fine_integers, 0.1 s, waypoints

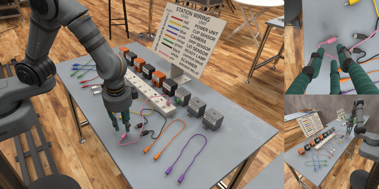R 430 -245 96, 10 6 -99, 68 73 11, 33. Base. Camera 178 -742 694, 45 64 -62, 82 -57 0
42968,-24534,9566,11252,28498,1410,3345,0,0,0

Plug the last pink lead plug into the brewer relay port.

42731,-24065,8537,18268,24877,1631,3342,0,-39,2
